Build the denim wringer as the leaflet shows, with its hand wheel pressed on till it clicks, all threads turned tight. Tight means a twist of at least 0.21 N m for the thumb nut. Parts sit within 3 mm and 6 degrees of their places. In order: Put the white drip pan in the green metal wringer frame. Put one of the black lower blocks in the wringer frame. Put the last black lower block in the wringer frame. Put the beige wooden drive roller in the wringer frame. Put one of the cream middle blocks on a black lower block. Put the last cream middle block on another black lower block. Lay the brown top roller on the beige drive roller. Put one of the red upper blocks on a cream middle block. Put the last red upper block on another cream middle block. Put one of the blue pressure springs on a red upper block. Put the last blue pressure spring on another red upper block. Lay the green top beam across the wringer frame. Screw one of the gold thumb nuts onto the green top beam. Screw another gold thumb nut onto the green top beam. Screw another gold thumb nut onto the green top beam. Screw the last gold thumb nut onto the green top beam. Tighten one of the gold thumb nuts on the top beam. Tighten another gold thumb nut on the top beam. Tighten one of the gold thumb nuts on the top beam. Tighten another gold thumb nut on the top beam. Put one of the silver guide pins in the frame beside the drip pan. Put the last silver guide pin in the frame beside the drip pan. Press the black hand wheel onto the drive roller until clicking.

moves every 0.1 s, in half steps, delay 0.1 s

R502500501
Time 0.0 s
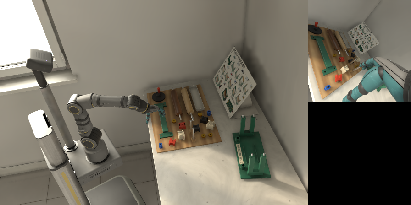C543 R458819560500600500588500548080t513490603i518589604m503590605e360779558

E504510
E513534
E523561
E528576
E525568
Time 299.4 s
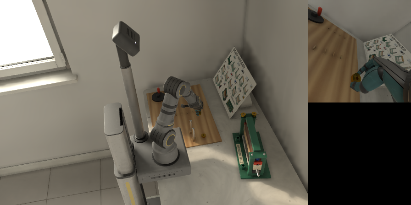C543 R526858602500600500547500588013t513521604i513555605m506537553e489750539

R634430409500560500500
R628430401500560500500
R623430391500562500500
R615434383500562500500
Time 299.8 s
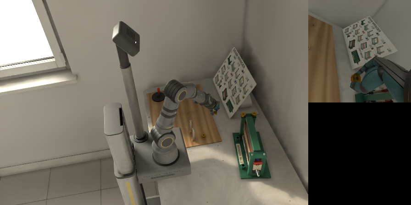C543 R547847588500600501573499568013t513521604i513555605m506537553e490747528

R607436375500562500500
R599440368498562500500
R593444360498562500500
R586450354498562500500
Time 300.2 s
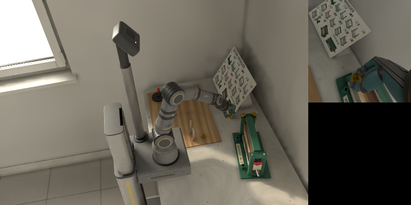C543 R564837568500600500592500539013t513521604i513555605m506537553e487745523

R582456350500562498500
R576464346500562498500
R572474344500560498500
R570482340498560500500
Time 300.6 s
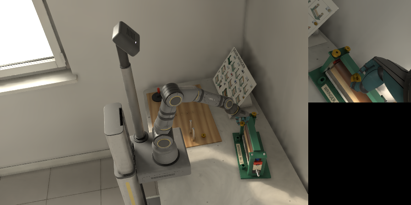C543 R577830544501600500600499506013t513521604i513555605m506537553e486744520

R566492338498560500500
R564502341498558500500e549518479
R560514347500556500500
R553522367500548500500
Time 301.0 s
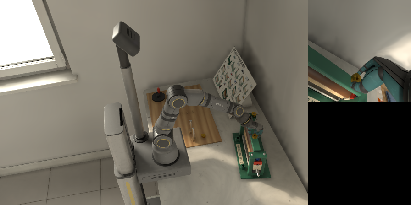C543 R587829519500600500596500473013t513521604i513555605m506537553e491746518

R545524395500536500500
R532520431498522498500
R517512462
hold
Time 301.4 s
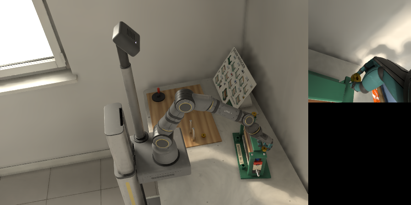C543 R594833502500600500589500455013t513521604i513555605m506537553e499750514

hold
hold
R500506500
R500512498
R500518498
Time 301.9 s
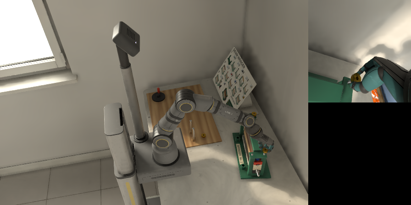C543 R595833501501600499589499454013t513521604i513555605m506537553e500750514

R500516498
R500514500
R500512500
R500512500
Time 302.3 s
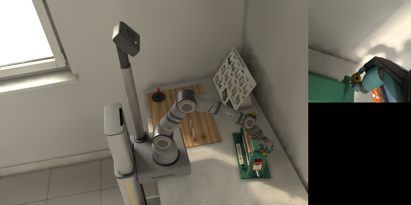C543 R594836501501600499589499454013t513521604i513555605m506537553e501751515

R500512500
R500510500
hold
hold
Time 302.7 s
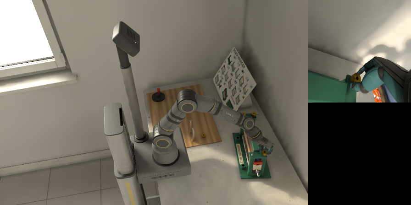C543 R594838501501600499589499454013t513521604i513555605m506537553e502751515

hold
R504498496508502512500t500505499i501495499
R504496496513502524500t500499500i500499500
R506494496519500534500i500501500
R504494498519500536500t500499500i500502500
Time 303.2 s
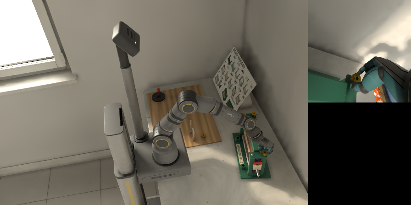C543 R595838501496600502588504453014t513520605i513555606m506537553e503752513

R500494502515498528500t500499500i500503500
R494498502t500498500i500503500
R478500497t500492500i500510500m500499503
R460500493t500494500i500511499m500500505
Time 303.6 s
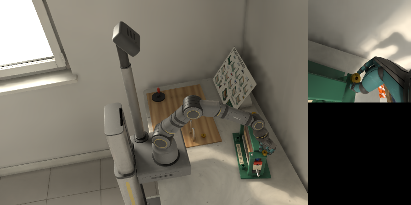C543 R594837501480597511586523455017t513518605i513559606m506537553e507756508

R444498501i500509499m500500505
R438494513i500504499m500500505
R453486531m500500504
R473482543i501494500m500500504
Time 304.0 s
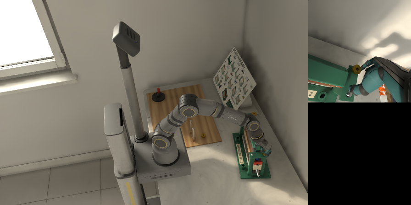C543 R587837501479597511586524455031t513512605i512575605m506537559e502752509

R503490548i502491501
R529504543i504490501
R552514517i503495501
R558514485
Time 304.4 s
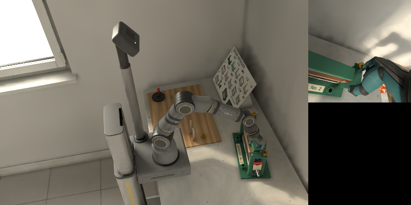C543 R585836508479597511586524455027t513512605i512567605m506537562e500750511

R551510463
R535506451i499506501
R503504452i499509501
R471500461500502500500i499509500
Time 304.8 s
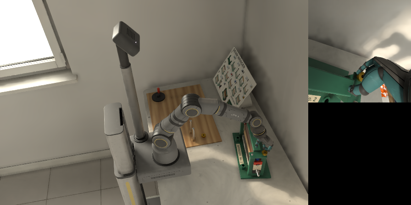C543 R593837505479597511586524456024t513512605i515560605m506537562e507755510

R446498487i498504499
R440494513i498502499
R451486531i498498500
R473482545i500494500
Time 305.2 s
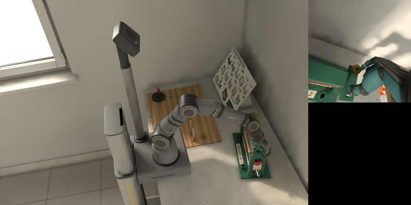C543 R587837501479597511586524455031t513512605i512574605m506537562e502752509

R503490548i502491501
R529504541i502492500
R550512513i502496500
R556514485i501499500
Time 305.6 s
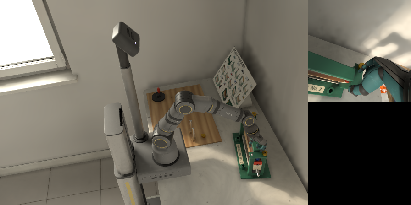C543 R585836508479597511586524455027t513512605i512567605m506537562e500750512

R549510461
R535506449i500508501
R503504450i499510501
R471500461i498509501
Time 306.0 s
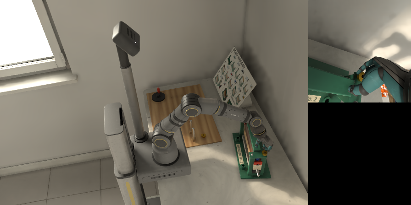C543 R593837506479597511586524456024t513512605i515561605m506537562e507755510

R448496489i498503500
R440494513i499499500
R453486531
R473482545i501492500
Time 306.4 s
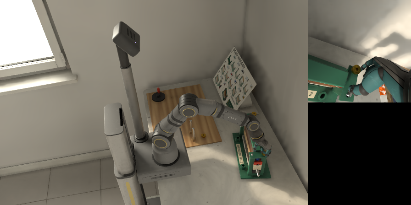C543 R588837501479597511586524455030t513512605i512572605m506537562e502752509

R503490548i502491500
R527504539i503493500e522512501
R548514511i501498500
R554514483i500501500
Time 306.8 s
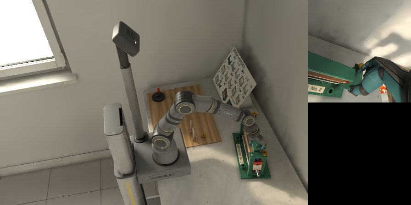C543 R584835507479597511586524455027t513512605i512566605m506537562e500751512

R549508463
R535506451i499509501
R503504450i498511501
R471502459i497511501
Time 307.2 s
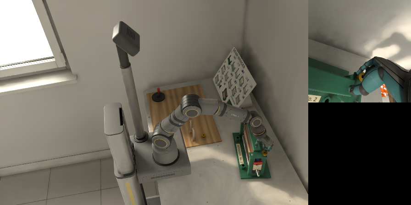C543 R592837507479597511586524456023t513512605i515558604m506537562e507755509

R446496489i499504500
R440492513i500499500
R453486531i501496500
R471480543i501491500
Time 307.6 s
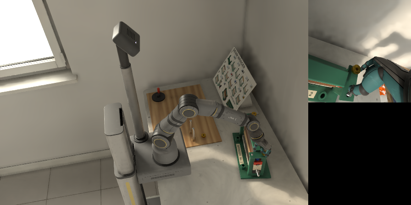C543 R587837501479597511586524455031t513512605i512574605m506537562e502752509

R489482540i502490500
Ri503493500
R502496508i501499500
Ri500502500
